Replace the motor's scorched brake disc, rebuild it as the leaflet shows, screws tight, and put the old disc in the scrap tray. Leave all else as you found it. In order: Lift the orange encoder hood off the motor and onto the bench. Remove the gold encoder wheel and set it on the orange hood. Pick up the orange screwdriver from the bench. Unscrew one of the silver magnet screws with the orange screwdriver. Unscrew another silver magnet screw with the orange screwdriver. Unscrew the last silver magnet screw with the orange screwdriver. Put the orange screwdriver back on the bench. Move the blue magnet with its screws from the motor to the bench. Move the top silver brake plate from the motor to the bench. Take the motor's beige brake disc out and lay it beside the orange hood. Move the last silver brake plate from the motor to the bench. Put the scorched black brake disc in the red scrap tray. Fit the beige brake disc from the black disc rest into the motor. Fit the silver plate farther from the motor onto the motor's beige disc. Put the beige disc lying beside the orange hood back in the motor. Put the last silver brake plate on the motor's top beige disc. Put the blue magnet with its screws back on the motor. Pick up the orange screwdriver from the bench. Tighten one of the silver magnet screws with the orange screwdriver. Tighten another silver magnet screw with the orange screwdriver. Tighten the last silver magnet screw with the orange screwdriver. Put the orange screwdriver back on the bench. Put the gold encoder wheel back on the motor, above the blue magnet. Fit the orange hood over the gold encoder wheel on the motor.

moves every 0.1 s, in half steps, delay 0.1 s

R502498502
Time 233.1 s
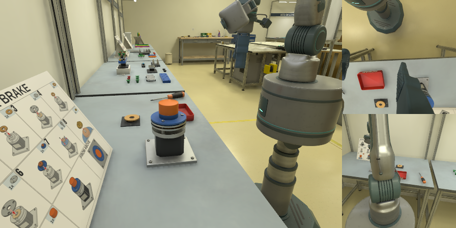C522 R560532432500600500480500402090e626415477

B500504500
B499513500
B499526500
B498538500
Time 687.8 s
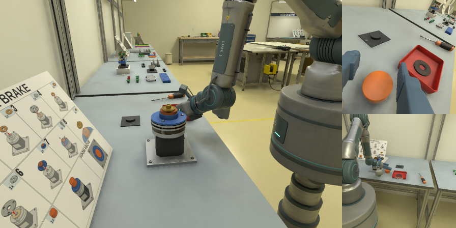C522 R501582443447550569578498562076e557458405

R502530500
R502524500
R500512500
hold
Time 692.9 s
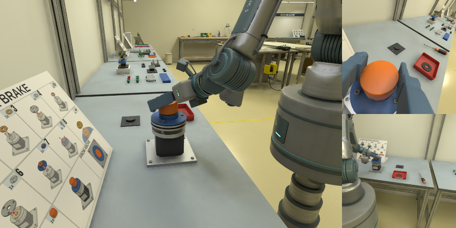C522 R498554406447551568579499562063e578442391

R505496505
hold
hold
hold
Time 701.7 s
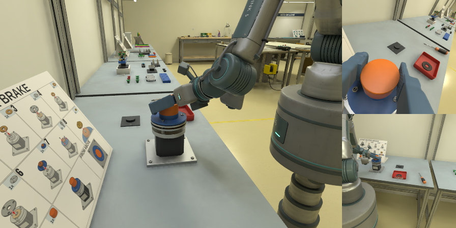C522 R499556406447550568579499562063e577443390

hold
hold
R502492502
R505470505
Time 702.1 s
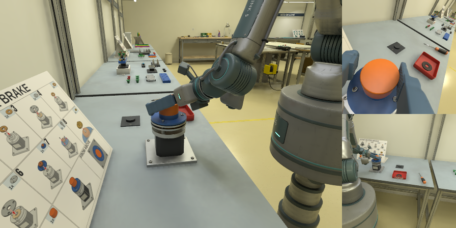C522 R499555406447550569579499562078e577443390

R507446507
R511426504500502498500
R513414493
R518412476
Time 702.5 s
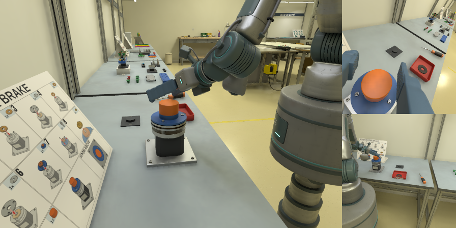C522 R501541406448551569579498562078e585434395

R524420465
R522438465
R516458477
R508478490
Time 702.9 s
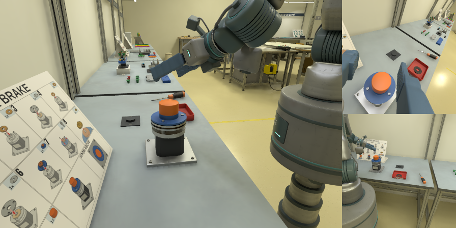C522 R505527399448551569579498561078e594428396

hold
hold
hold
hold
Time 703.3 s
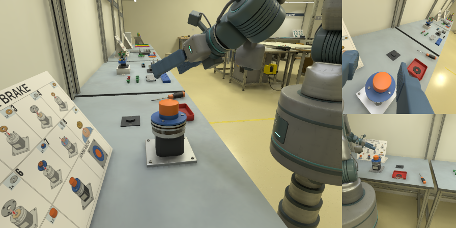C522 R505527399448551569579498561078e594428396

hold
hold
hold
hold
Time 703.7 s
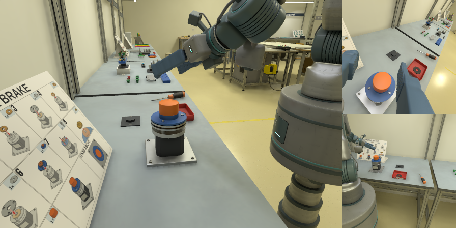C522 R505527399448550569579498561078e594428396

hold
hold
hold
hold
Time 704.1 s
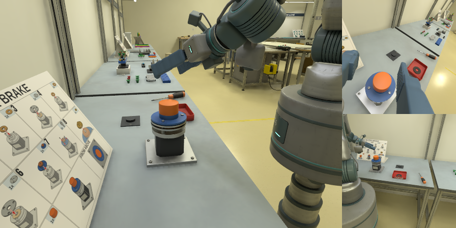C522 R505527399448550569579498561078e594428396

done
